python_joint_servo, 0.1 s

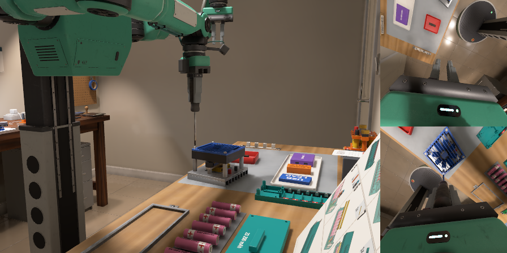R joints 85 18 -94 109 -96 86 -138, 466 19 245, -1 0 -100, 77 -64 -1, 29. L joints 95 73 -71 127 106 -108 -17, 415 341 442, 0 -1 -100, -96 -27 0, 18. Torso joints 795. Base. Camera 877 -852 309, -43 89 -15, 90 44 -1
right.servo_j([1.483, 0.309, -1.637, 1.905, -1.674, 1.506, -2.414])
right.gripper.move(0.029)
left.servo_j([1.654, 1.268, -1.231, 2.225, 1.858, -1.876, -0.289])
left.gripper.move(0.018)
torso.move(0.795)
base.move(0.000, 0.000, 0.000)

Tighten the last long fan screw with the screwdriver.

right.servo_j([1.474, 0.308, -1.643, 1.903, -1.684, 1.502, -2.380])
right.gripper.move(0.000)
